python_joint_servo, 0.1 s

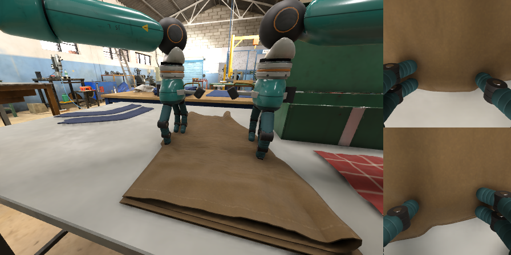R joints 92 62 -62 112 81 -90 88, 480 -159 22, 2 0 -100, 95 -31 1, 64, tips 0 -41 146, 12 40 146, -12 40 147. L joints 106 41 -74 86 -96 88 -130, 547 51 22, 1 2 -100, -95 30 0, 65, tips 0 41 145, 12 -41 147, -12 -41 147. Torso joints 367. Base. Head 0 20. Camera 186 0 170, 94 0 -34, 0 -100 0
right.servo_j([1.604, 1.078, -1.089, 1.948, 1.420, -1.575, 1.532])
right.gripper.move(0.064)
right.move_thumb(0.000, -0.041, 0.146)
right.move_index(0.012, 0.040, 0.146)
right.move_middle(-0.012, 0.040, 0.147)
left.servo_j([1.854, 0.723, -1.287, 1.495, -1.670, 1.528, -2.269])
left.gripper.move(0.065)
left.move_thumb(0.000, 0.041, 0.145)
left.move_index(0.012, -0.041, 0.147)
left.move_middle(-0.012, -0.041, 0.147)
torso.move(0.367)
base.move(0.000, 0.000, 0.000)
head.move(0.000, 0.348)

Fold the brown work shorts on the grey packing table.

right.gripper.move(0.052)
right.move_thumb(0.000, -0.032, 0.145)
right.move_index(0.012, 0.033, 0.146)
right.move_middle(-0.012, 0.033, 0.146)
left.servo_j([1.854, 0.722, -1.287, 1.492, -1.669, 1.528, -2.271])
left.gripper.move(0.052)
left.move_thumb(0.000, 0.031, 0.145)
left.move_index(0.012, -0.033, 0.146)
left.move_middle(-0.012, -0.033, 0.146)
head.move(0.002, 0.349)
